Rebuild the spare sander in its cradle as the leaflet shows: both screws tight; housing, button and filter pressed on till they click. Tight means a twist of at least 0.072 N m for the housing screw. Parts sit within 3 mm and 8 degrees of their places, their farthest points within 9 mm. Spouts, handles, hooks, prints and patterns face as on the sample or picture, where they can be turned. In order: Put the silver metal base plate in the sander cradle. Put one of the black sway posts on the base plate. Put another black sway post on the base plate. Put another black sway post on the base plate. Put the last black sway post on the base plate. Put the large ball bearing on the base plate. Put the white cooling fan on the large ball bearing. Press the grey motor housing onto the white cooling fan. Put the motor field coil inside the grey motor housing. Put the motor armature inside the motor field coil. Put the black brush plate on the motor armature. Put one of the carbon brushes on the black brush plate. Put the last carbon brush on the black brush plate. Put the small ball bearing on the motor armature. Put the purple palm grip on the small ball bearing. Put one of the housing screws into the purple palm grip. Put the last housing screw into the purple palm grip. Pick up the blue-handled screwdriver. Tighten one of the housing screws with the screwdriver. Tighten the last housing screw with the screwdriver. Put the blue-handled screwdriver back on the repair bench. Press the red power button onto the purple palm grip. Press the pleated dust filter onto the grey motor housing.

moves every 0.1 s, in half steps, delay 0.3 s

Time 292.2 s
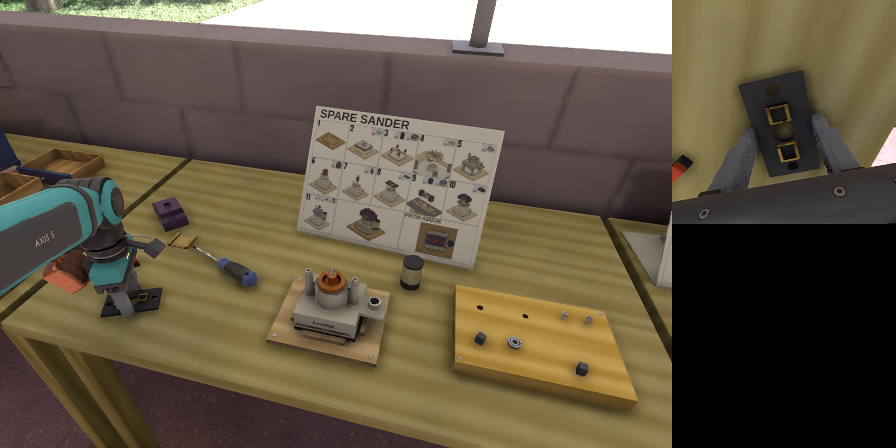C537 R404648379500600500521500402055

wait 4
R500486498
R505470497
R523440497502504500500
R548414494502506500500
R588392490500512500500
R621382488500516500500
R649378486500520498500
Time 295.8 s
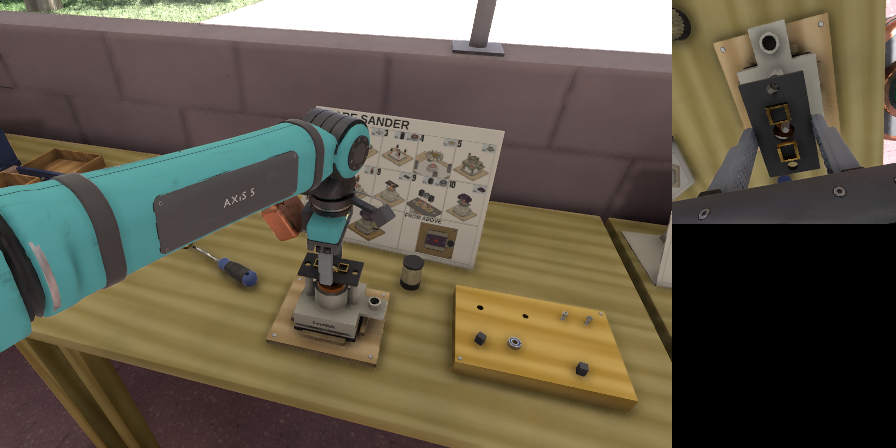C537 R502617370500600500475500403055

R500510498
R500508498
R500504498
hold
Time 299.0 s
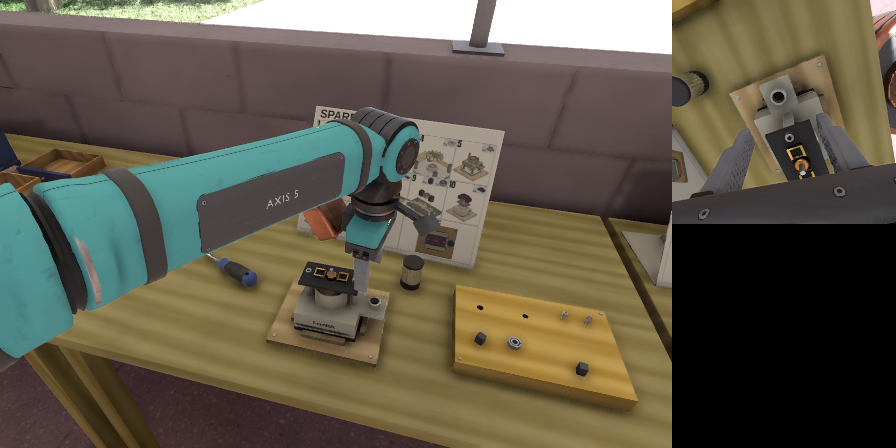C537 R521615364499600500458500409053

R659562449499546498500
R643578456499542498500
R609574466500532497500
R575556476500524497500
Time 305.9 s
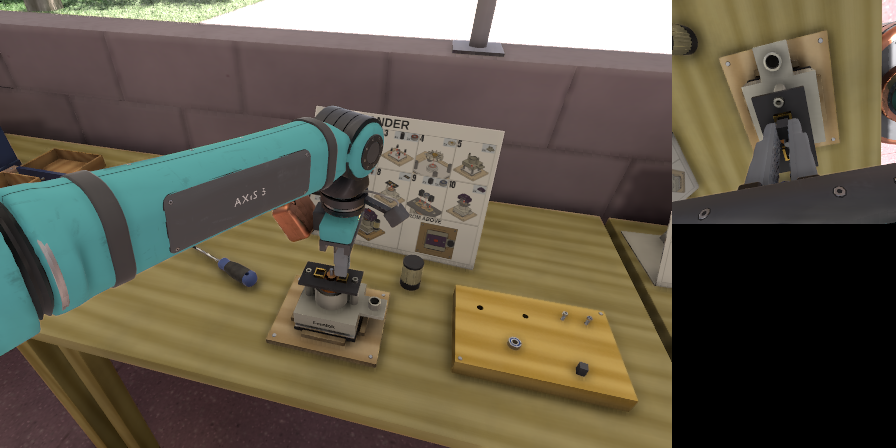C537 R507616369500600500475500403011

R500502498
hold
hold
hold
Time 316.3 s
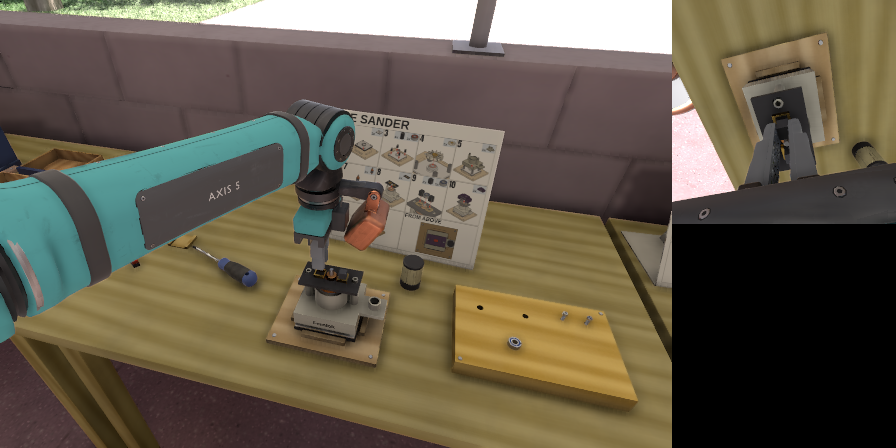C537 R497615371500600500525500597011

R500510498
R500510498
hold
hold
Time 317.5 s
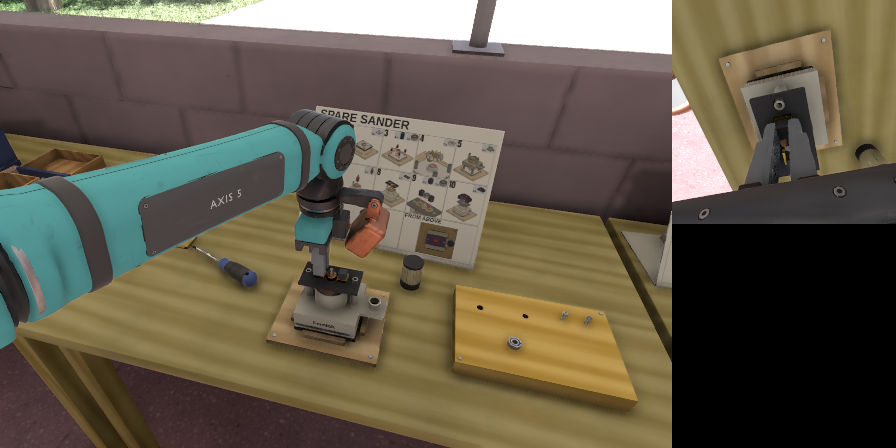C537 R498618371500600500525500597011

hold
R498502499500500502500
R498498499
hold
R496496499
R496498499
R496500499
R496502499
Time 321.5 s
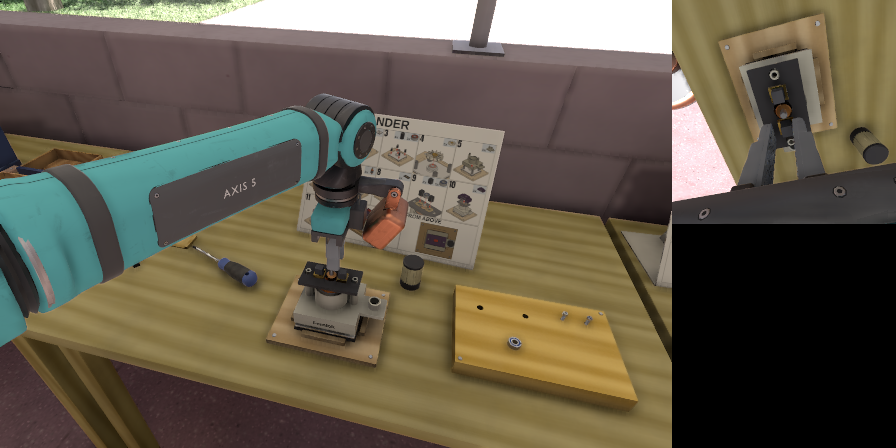C537 R506611369500600500525500597019

R679508450
R682528452
R682554452
R674580453
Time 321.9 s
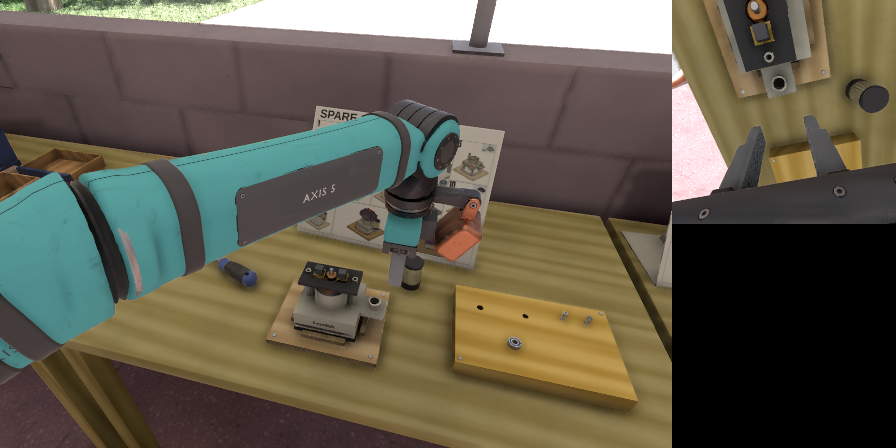C537 R532611362499600501525500597041

R660598457
R633594464
R598576473
R562550482
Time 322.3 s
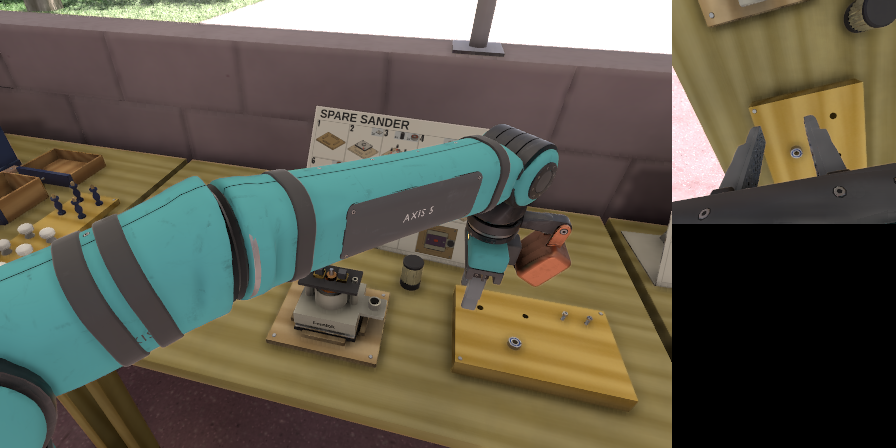C537 R560618355499600501525500597041

R531524490
hold
hold
hold
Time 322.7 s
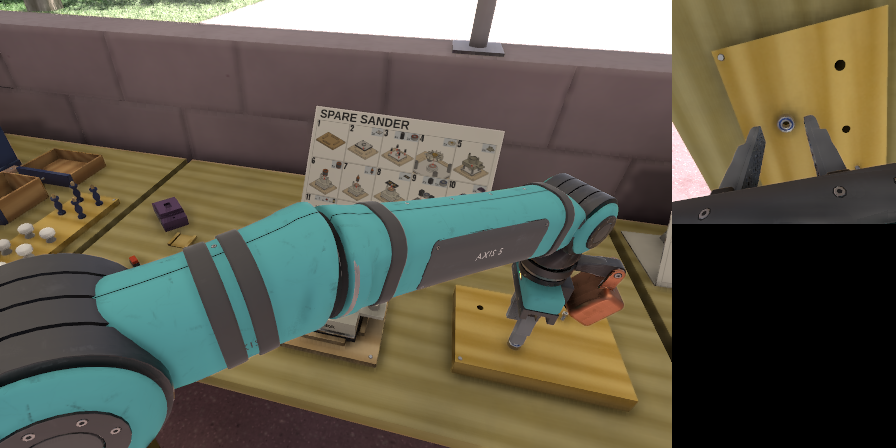C537 R579631350499600500525500597041

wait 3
R496496499
hold
hold
R496506501500500498500
R496516501
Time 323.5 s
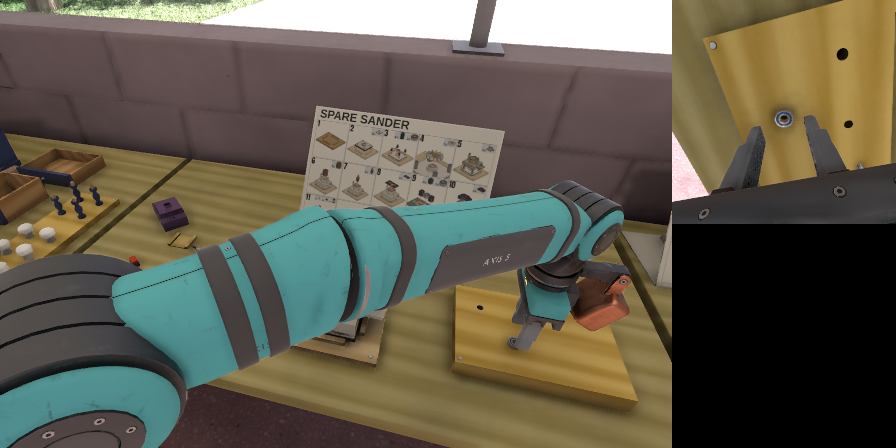C537 R581633349499600500525500597041

R496524501
R496528501
R496528499
R498524500
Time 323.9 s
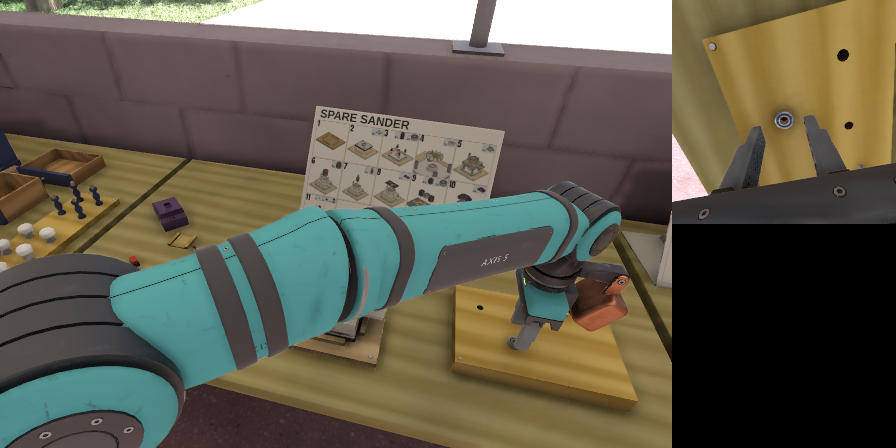C537 R580634350500600500525500597041

R498516499
hold
hold
R498498499500502500460
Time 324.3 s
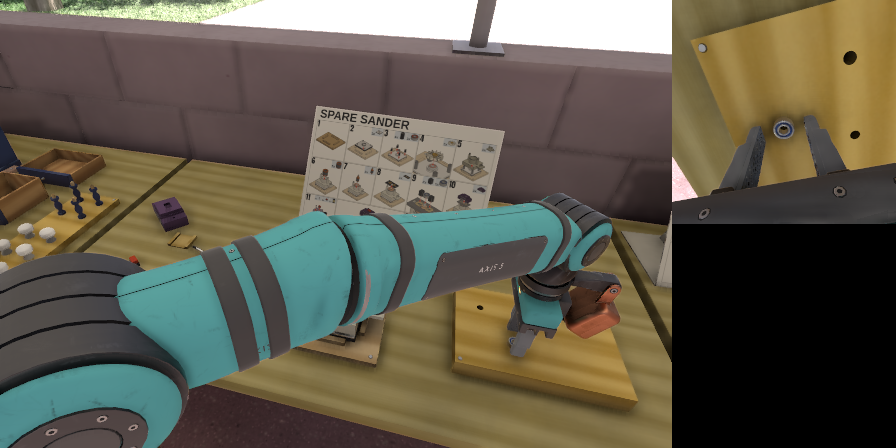C537 R580638350500600500525500597041

hold
hold
hold
hold
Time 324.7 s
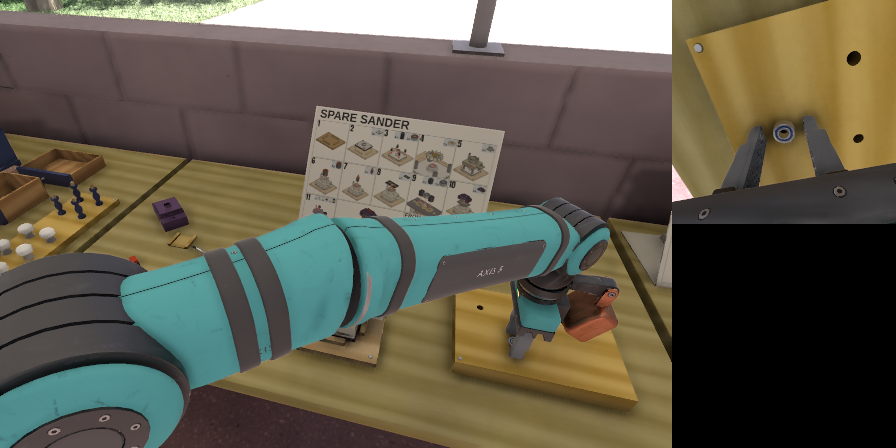C537 R580640350500600500525500597020

hold
R496484499
R492470500
R476442504
R453416510
R419396522
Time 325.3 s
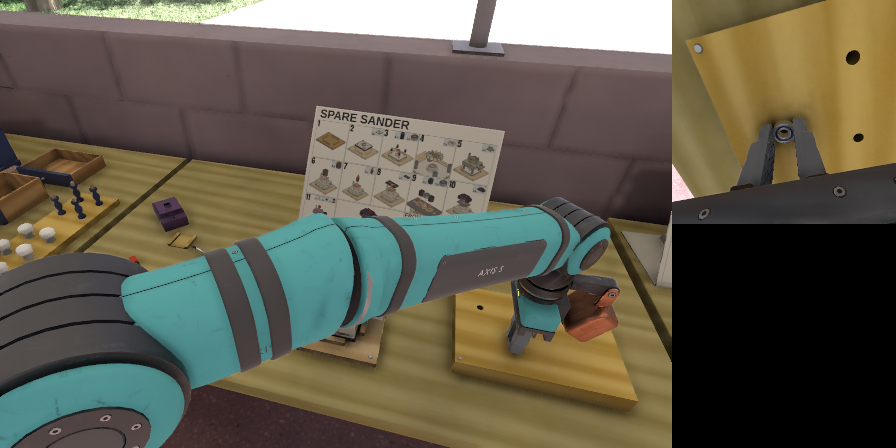C537 R580639350500600500526500597020

R386384530
R359382538
R343388540
R335408542
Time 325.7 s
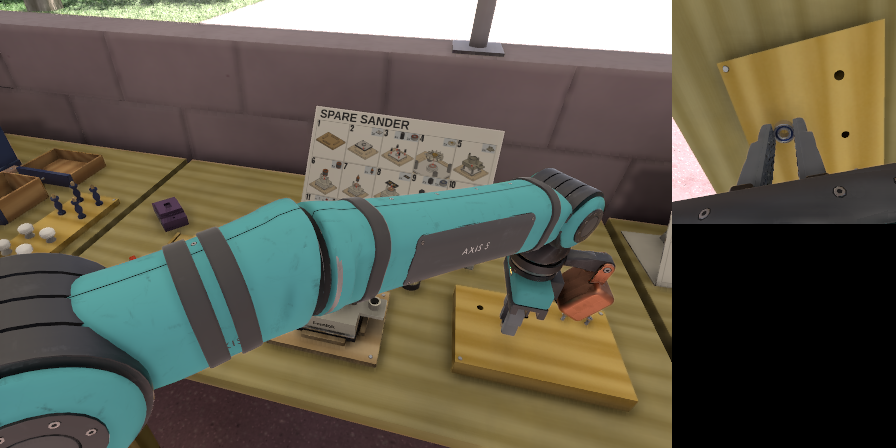C537 R573627352500600500526500597020

R333432542
R331458543
R331480543
R331492543
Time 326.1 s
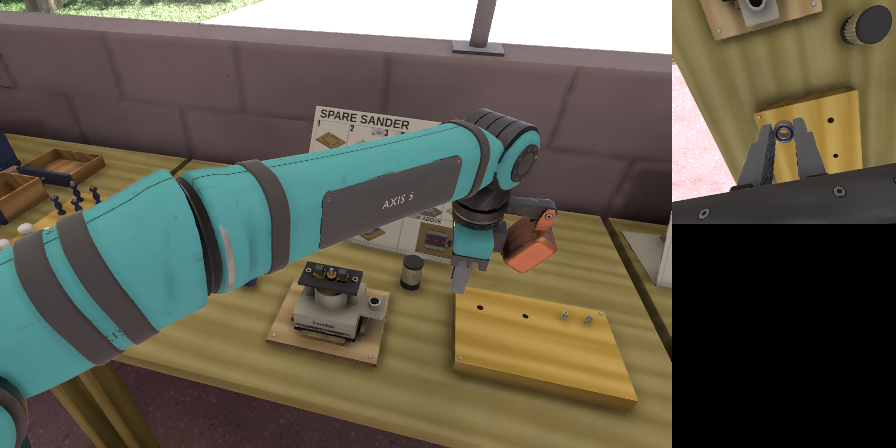C537 R549611358501600500526500597020

R333498542
R349498538
R372500532
R407510525
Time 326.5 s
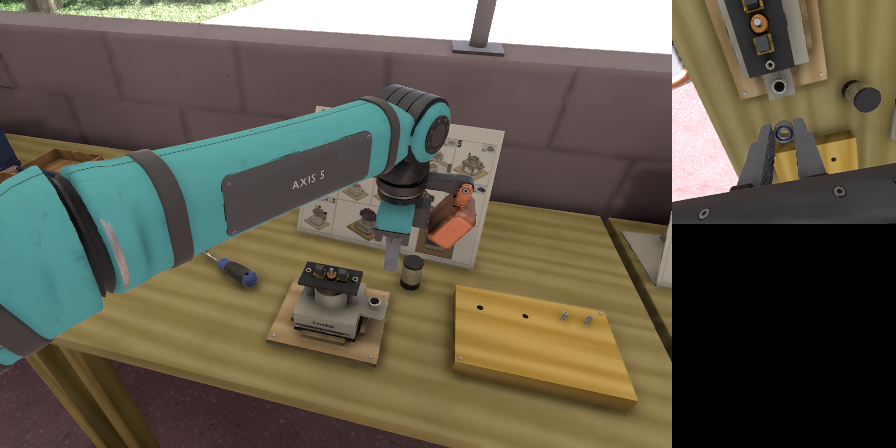C537 R523607365501600500526500597020

R440522516
R469530508
R486530502
R494522500
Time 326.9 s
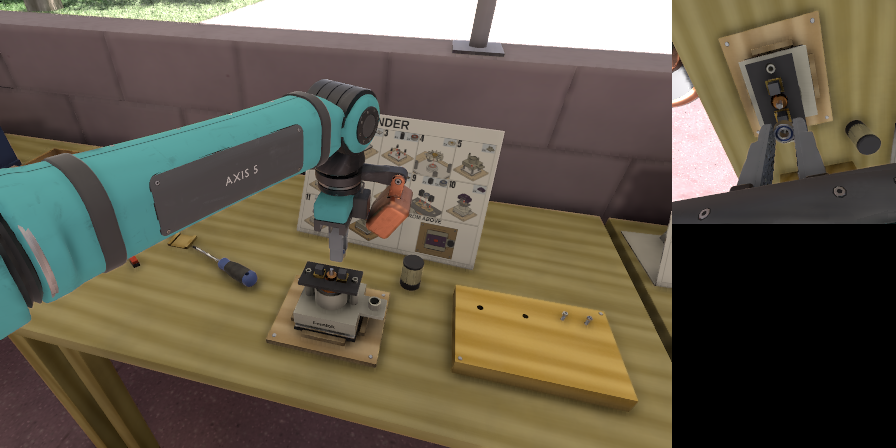C537 R504608370501600500526500597020

R498512499
hold
hold
hold
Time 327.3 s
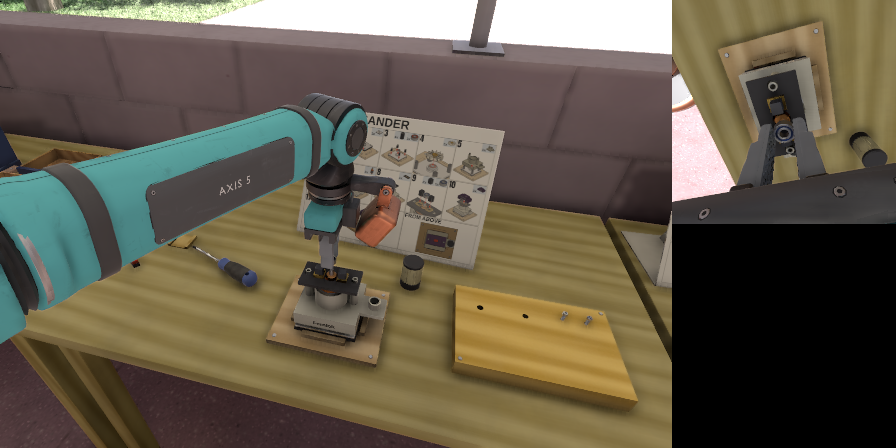C537 R501612371500600500526500597020

hold
hold
R499498498
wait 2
R501502496
R502504493500498500500
R502506491
R502508491
R500510494
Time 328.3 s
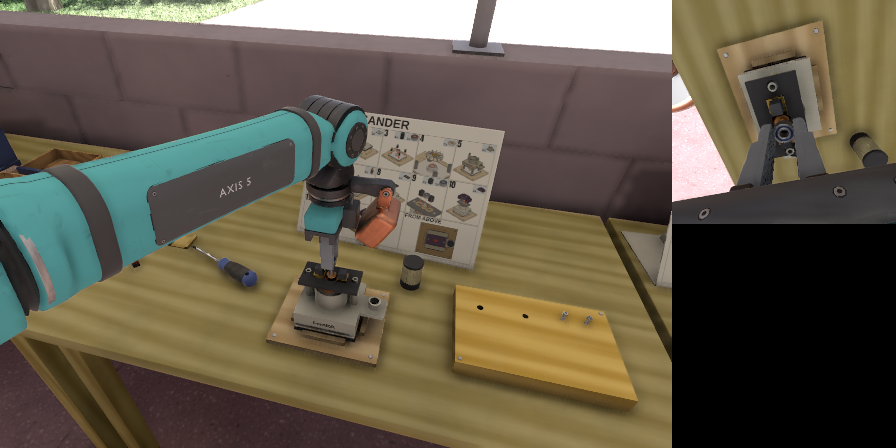C537 R501613371500600500526500597020

R499510496
R500510498
R500508498
hold
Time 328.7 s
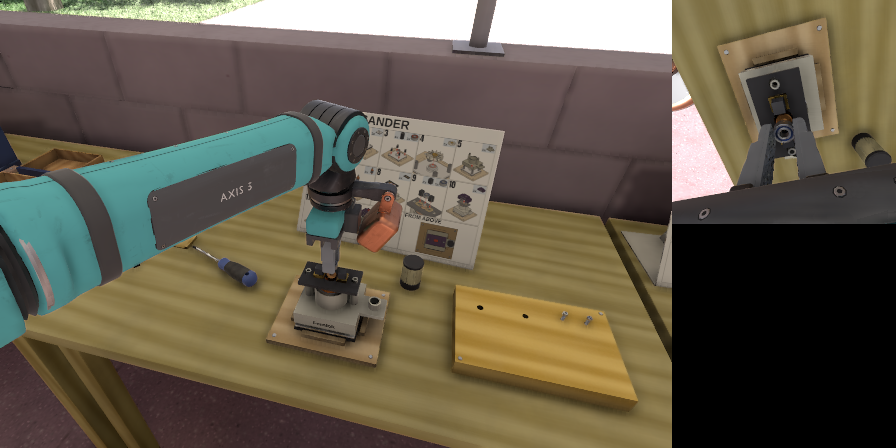C537 R502615370500600500525500597020

hold
R498506500
R498512500
R498522500
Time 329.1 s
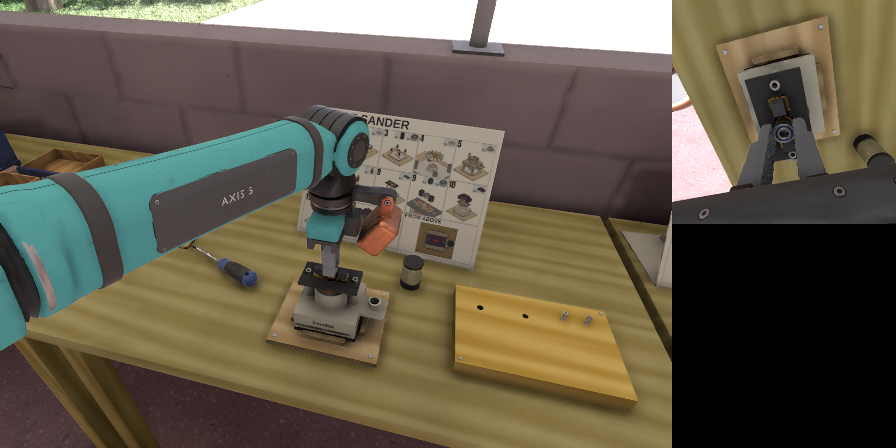C537 R502616370500600500525500597020

R500532498
R500534498
R500536498
hold
hold
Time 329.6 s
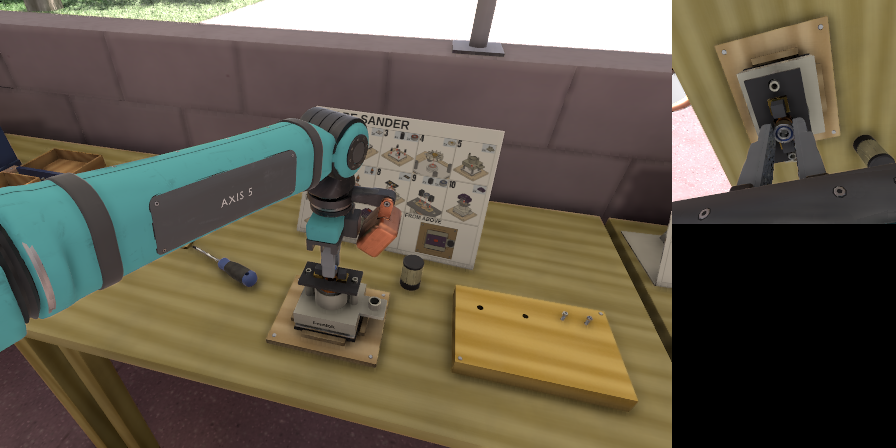C537 R502617370500600500525500597020

R500516498500500502500
R500510498
R500506498
R498500499
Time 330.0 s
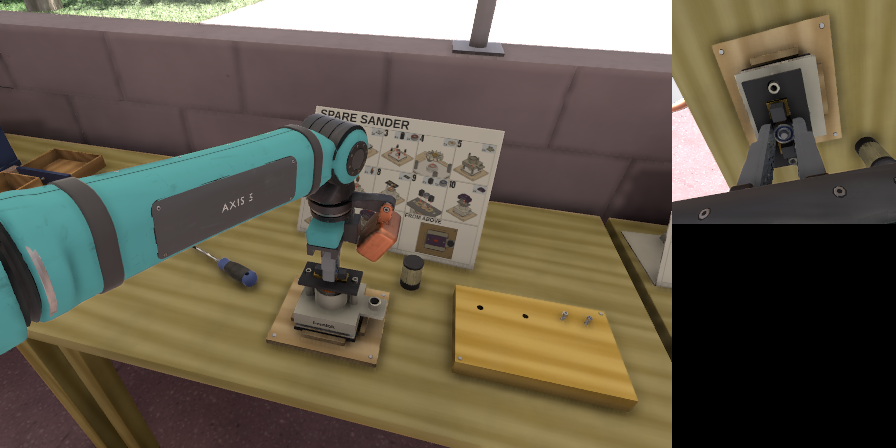C537 R502619370501600500525500597020

R498500499
hold
hold
R498500499500500500510
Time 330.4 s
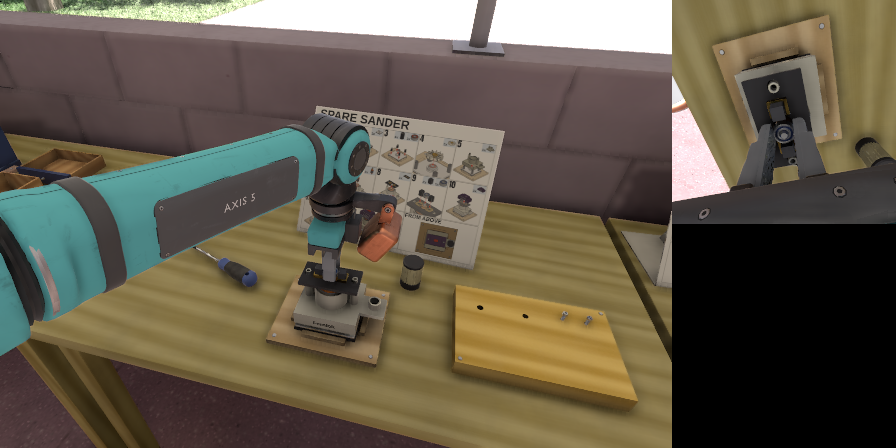C537 R502618370500600500525500597020

R498500499500500500509
hold
hold
R498494499
R500484498
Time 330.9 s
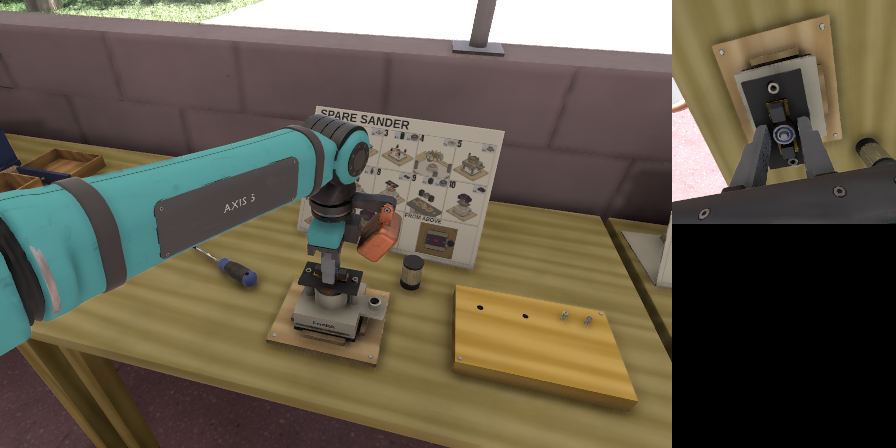C537 R502619370500600500525500597029

R496472501
R485464508500502500500
R469464522500506500500
R441474544500512500500
R412484567500518500500
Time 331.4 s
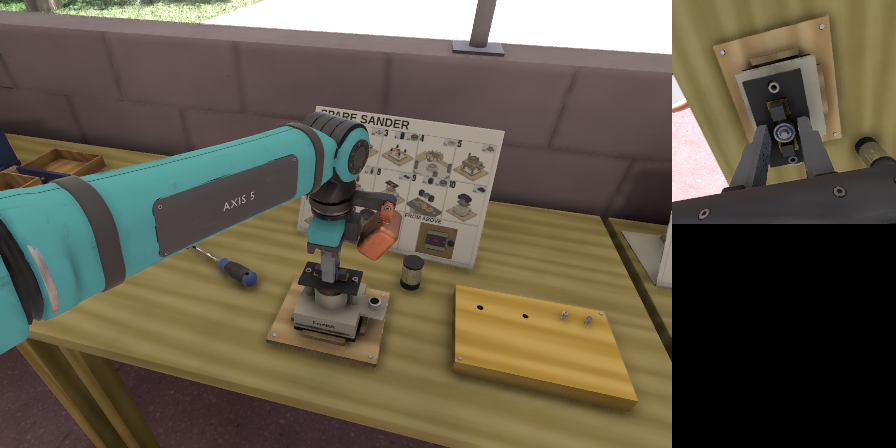C537 R502617370500600500525500597029

R385494587500522500500
R368496600500526500540
R357498606500528500540
R354498610503528501540
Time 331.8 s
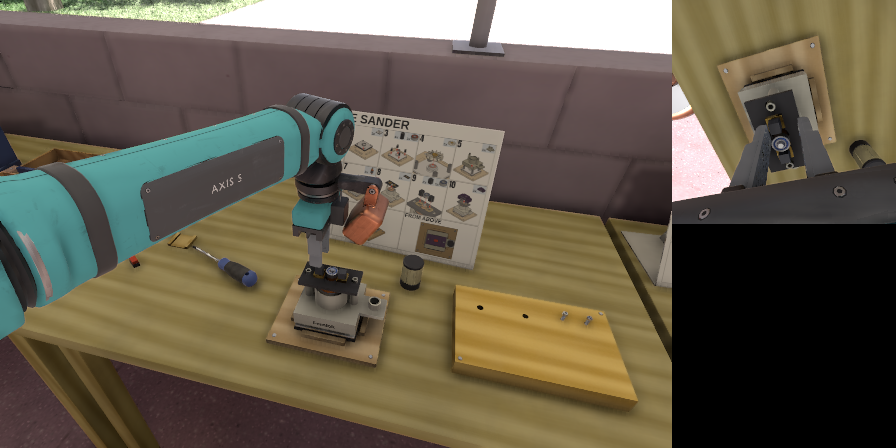C537 R495613375500600500530500595029

R352498611503528501500
R352498613503530501500
R351496612501530502500
R352498612501530502500
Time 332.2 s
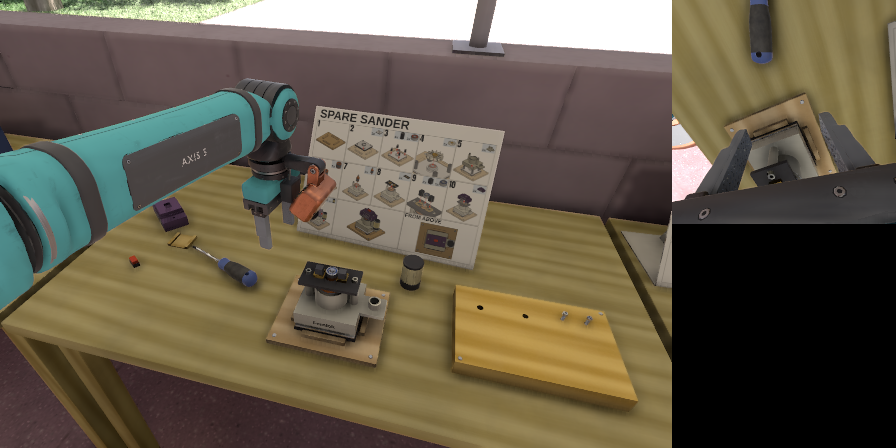C537 R474613391500600499543500590077

R353498612501528502500
R353500611501528502500
R351506612501528502500
R352514612501530502500
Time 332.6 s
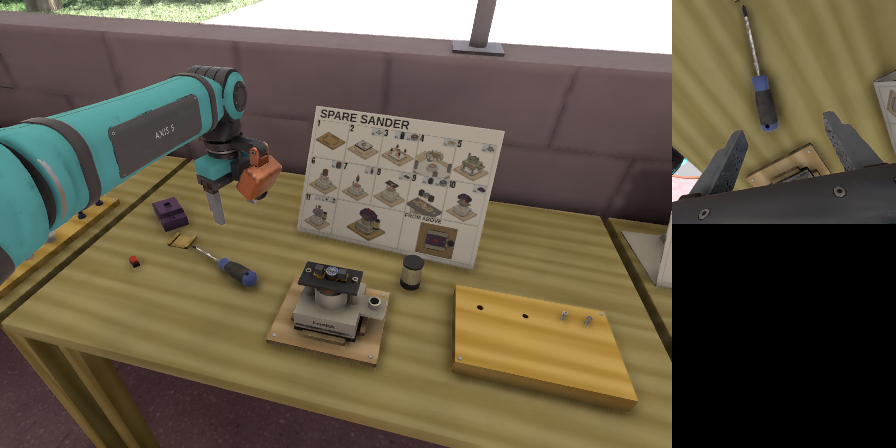C537 R452613409501600500557500582077

R354538612501530502500
R357564611501528501500
R364586603501526501500
R378596595501524501500
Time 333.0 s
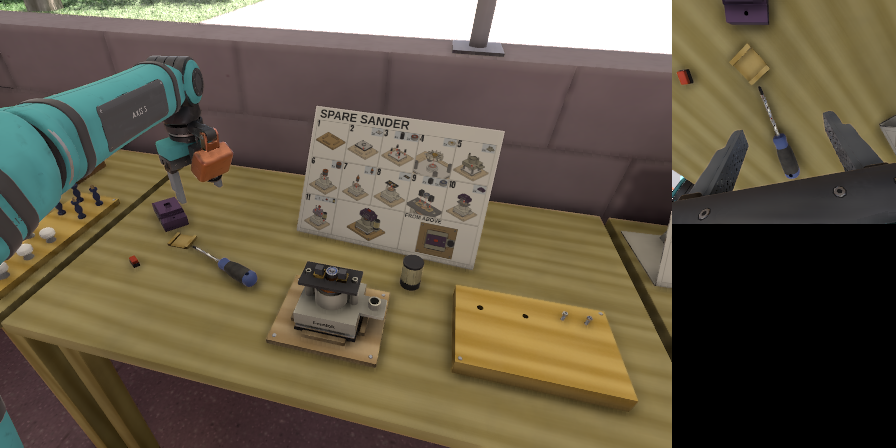C537 R429614427501600500569500573077

R404584571502520501500
R433562549502514501500
R464534526
R485514511
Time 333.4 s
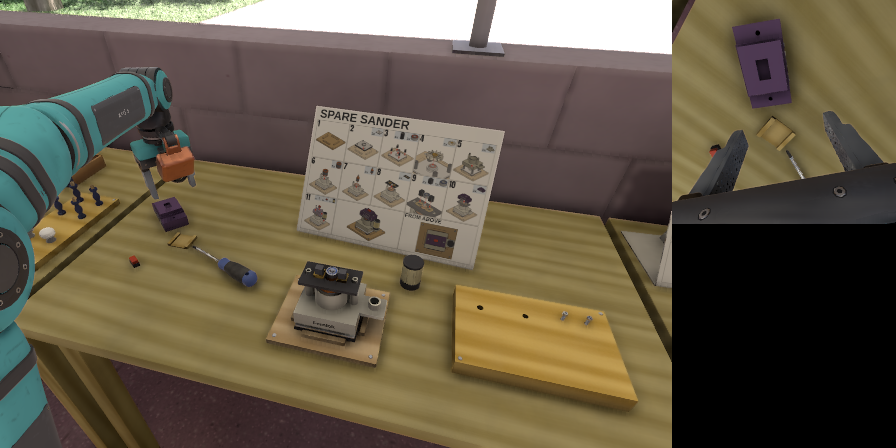C537 R405627445501600500580499560077

hold
hold
hold
hold
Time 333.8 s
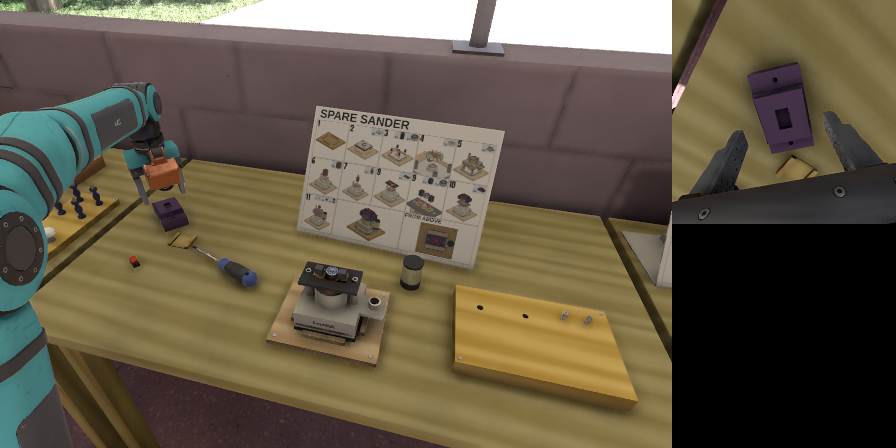C537 R399633450501600500583499556077

hold
hold
R504496498
hold
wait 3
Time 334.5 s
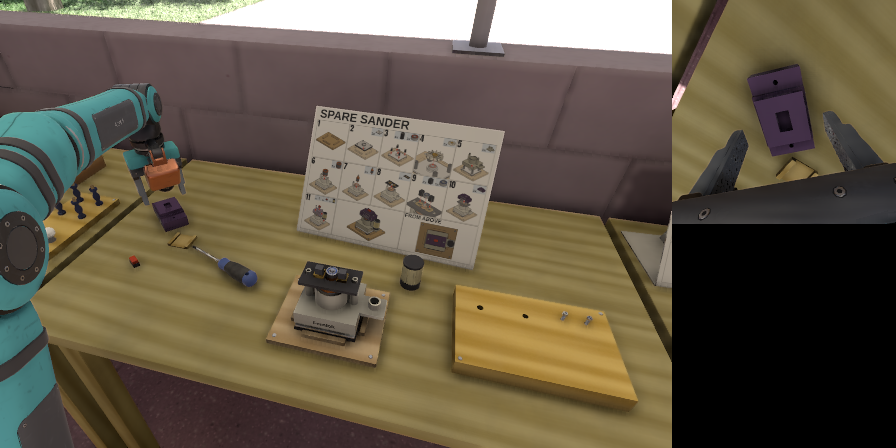C537 R399633450500600500582500557077

R501506496
R502516494499500502500
R502524494
R502526497
R501534498
R501542498
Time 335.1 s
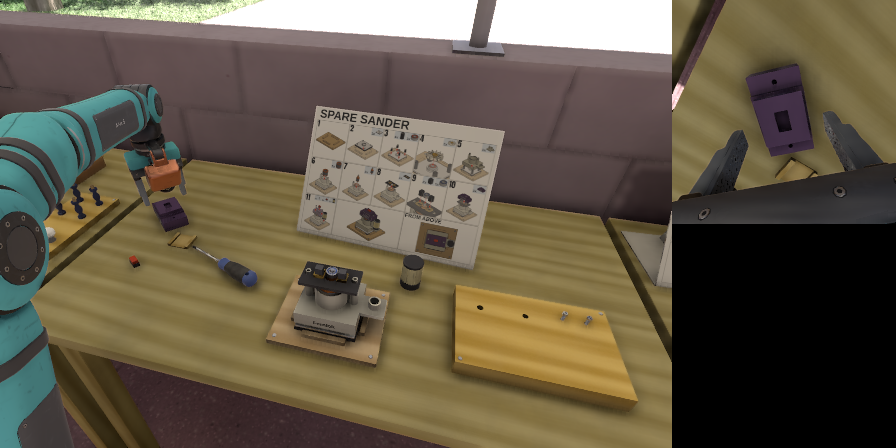C537 R399634450500600500582500557077

R499542497
R501534498
hold
hold
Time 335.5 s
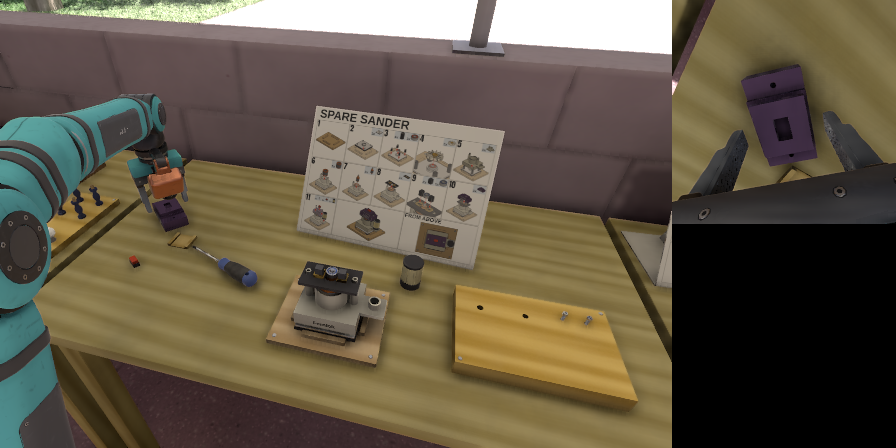C537 R399640450500600500582500557077

hold
R499498497502500501460
R499498497502500501460
R499498497500500500460
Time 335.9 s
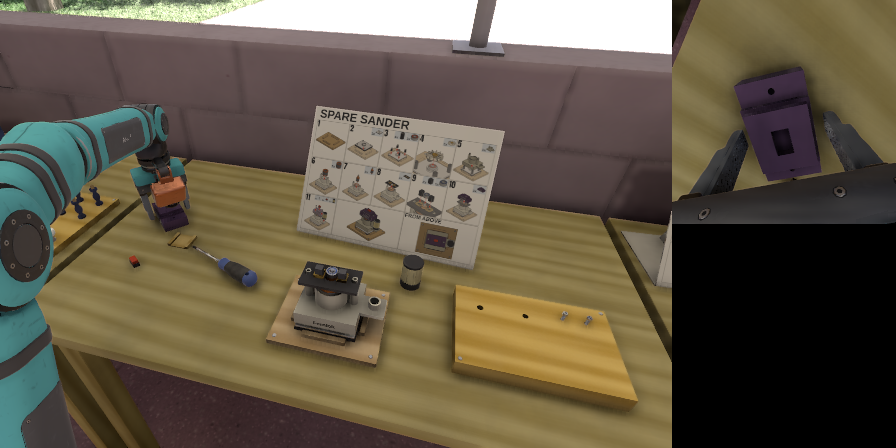C537 R399645450500600500582500557077

R501496498500500500490
R501496498500500500490
R501496498500500500490
hold
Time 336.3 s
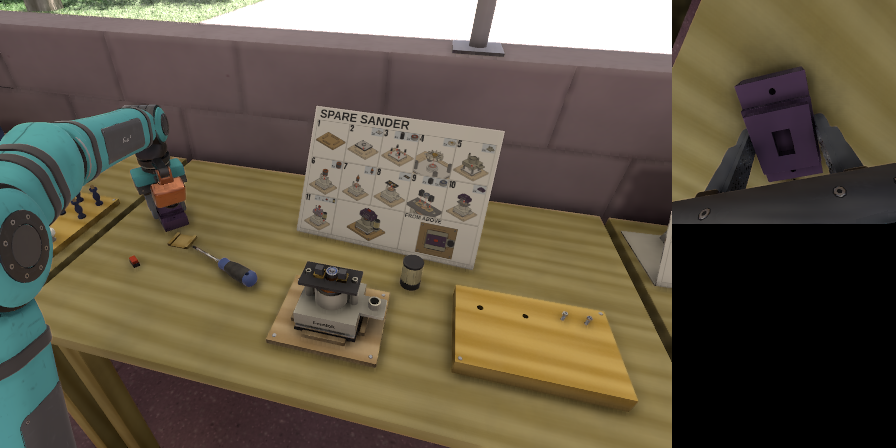C537 R399645450500600500582500557057

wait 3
R502484497
R507468493
R522438481502496501500
R541410465502492501500
R573388441500486500500
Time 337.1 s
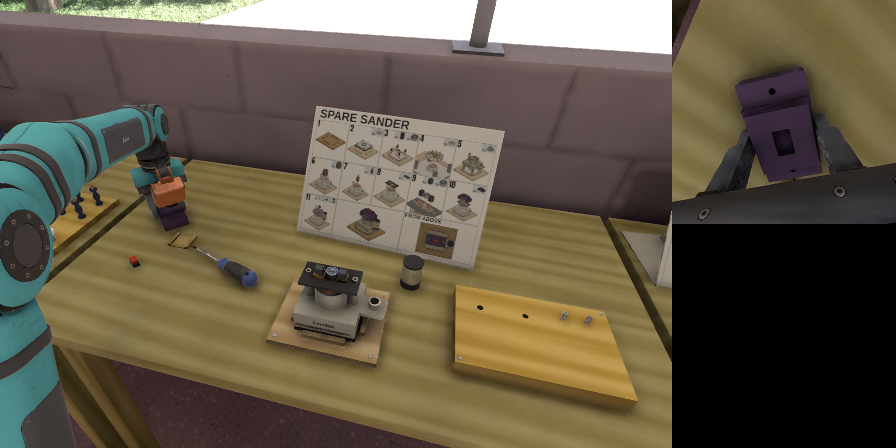C537 R399644450500600500582500557057

R600376421500480500500
R623372404500476500500
R637374394500474500500
R641382388501472498500
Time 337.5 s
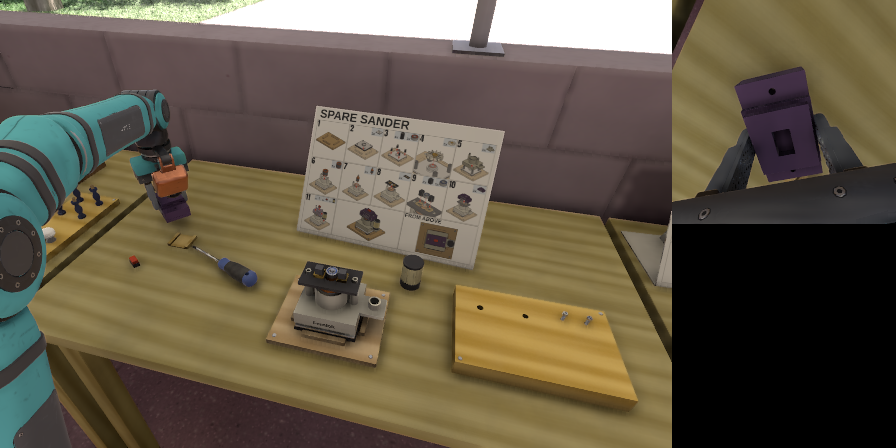C537 R406631445499600500580500560057

R643396386500472497500
R644422386500470497500
R646450386499472499500
R645474386499472498500
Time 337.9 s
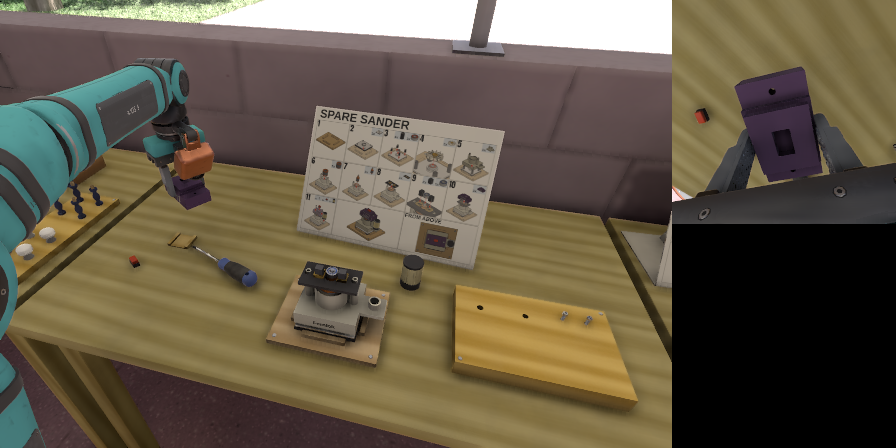C537 R424614431499600500572501570057

R646490387499472498500
R645496386499470498500
R646498387499470498500
R646498386499472498500
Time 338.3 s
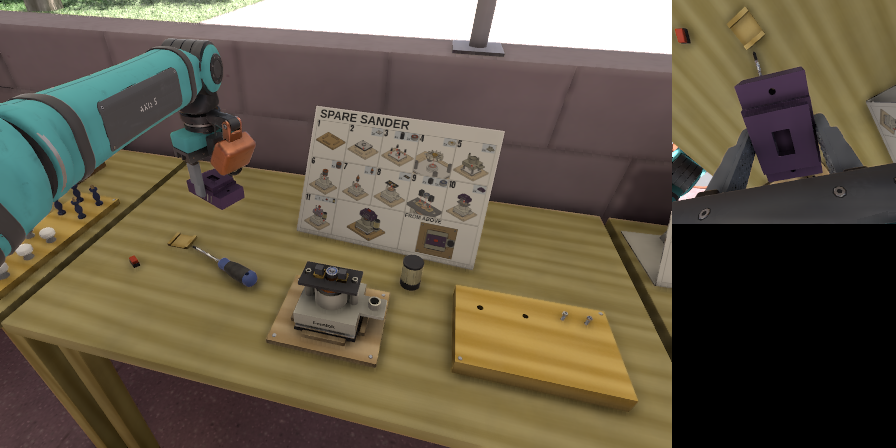C537 R446604414499600500560500580057

R645498387501472497500
R644500388499472498500
R642500389499472498500
R632500397499474498500
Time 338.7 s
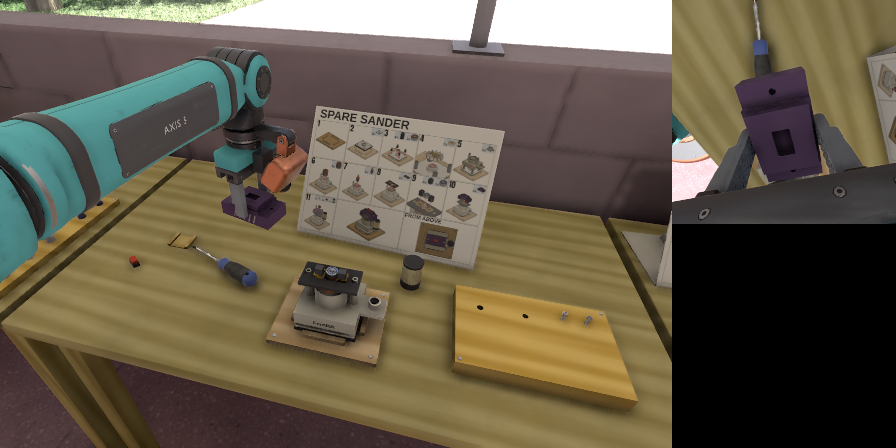C537 R468604397499600500547500588057

R615502410499478498500
R584508432499482498500
R557518455
R531528477499494498500
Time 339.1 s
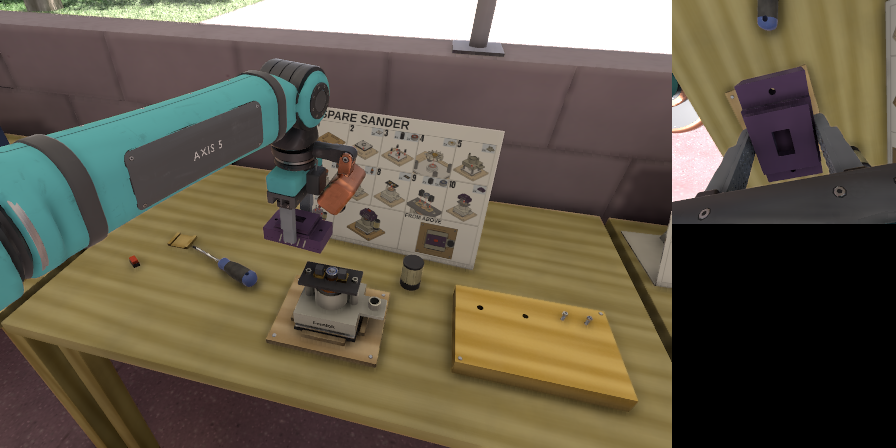C537 R490604380499600500533500594057

R513532488
R503524495
hold
hold
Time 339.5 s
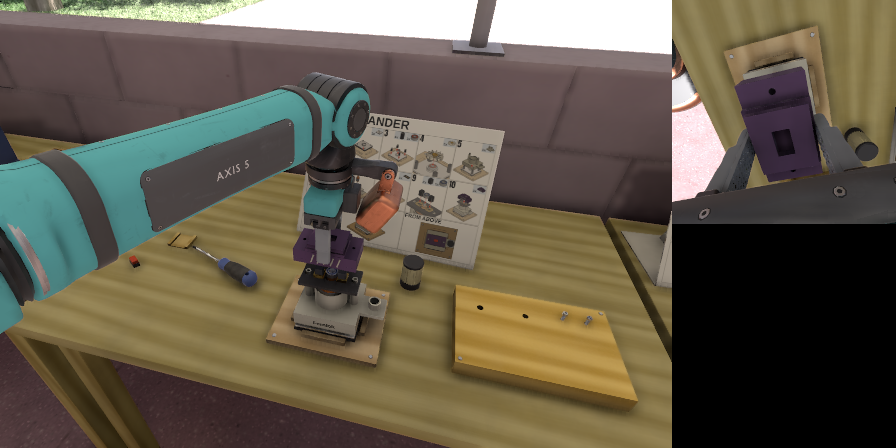C537 R502607371499600500525500597057

hold
R499498498
hold
hold
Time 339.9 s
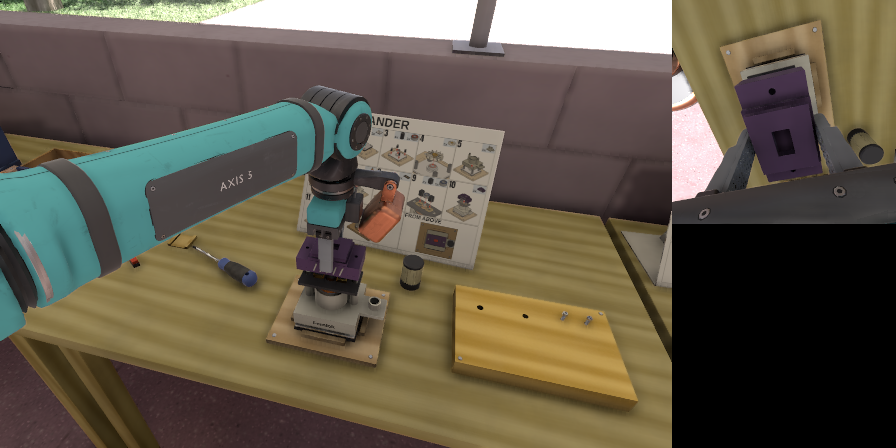C537 R502610371500600500525500597057

hold
R496498499
hold
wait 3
R499500496
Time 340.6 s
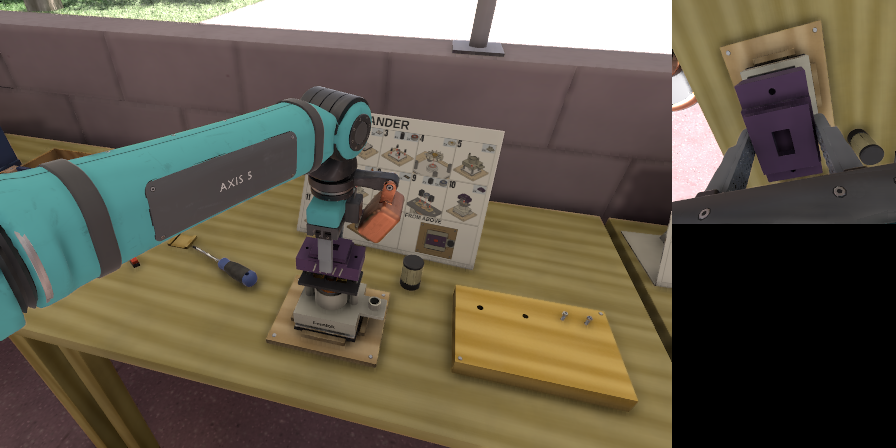C537 R502610371500600500525500597057

R500502494
R500506494
R500506494
R499508496
R499510496
R498510499
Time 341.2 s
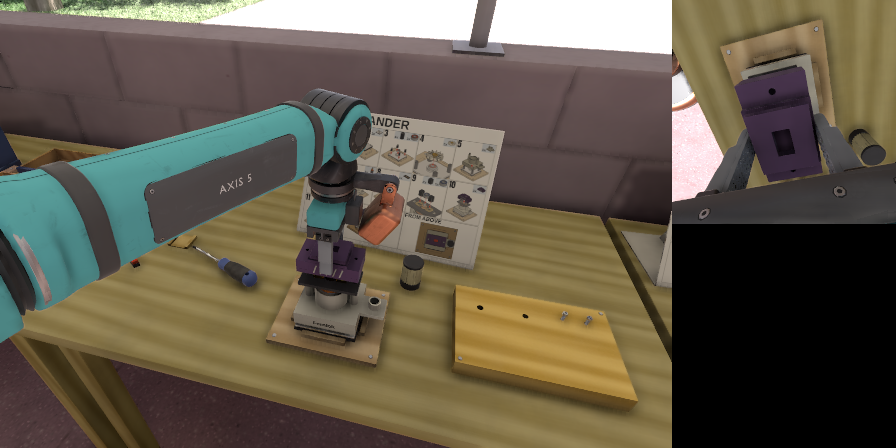C537 R502610370500600500525500597057

R498512499
R498518499
R499524498
R499524498
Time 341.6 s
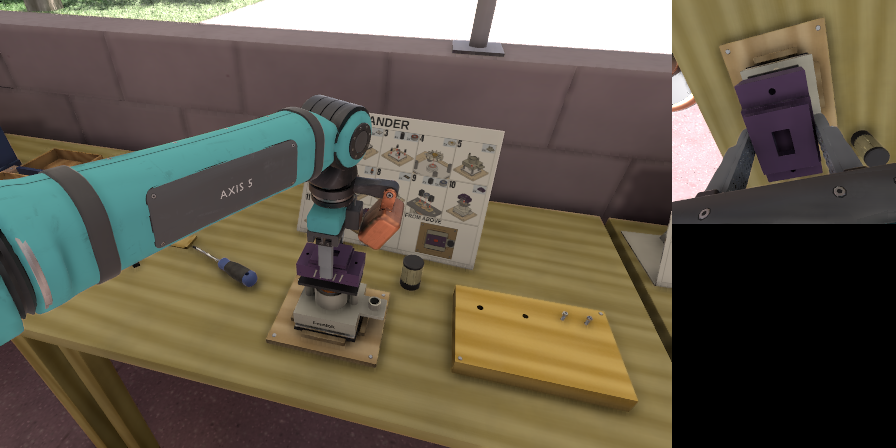C537 R502612370500600500525500597057

R499520498
R498514499500498500500
hold
hold
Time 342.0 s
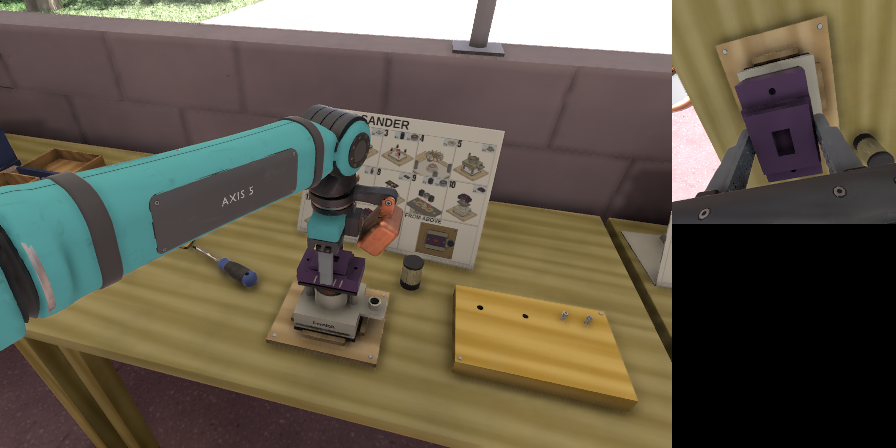C537 R502615370500600500525500597057

hold
R500510500
hold
R500506500
